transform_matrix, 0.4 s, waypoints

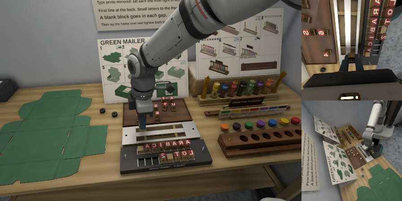R 555 33 89, -2 9 -100, -89 46 6, 18. Base. Camera 225 261 521, 60 -49 -63, -64 -77 -1
matrix: -0.463 -0.886 -0.020 0.555 -0.884 0.460 0.087 0.033 -0.068 0.058 -0.996 0.089; gripper: 0.018
base: 0.000 0.000 0.000

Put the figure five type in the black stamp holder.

matrix: -0.543 -0.839 -0.040 0.459 -0.835 0.534 0.133 0.060 -0.090 0.105 -0.990 0.087; gripper: 0.000
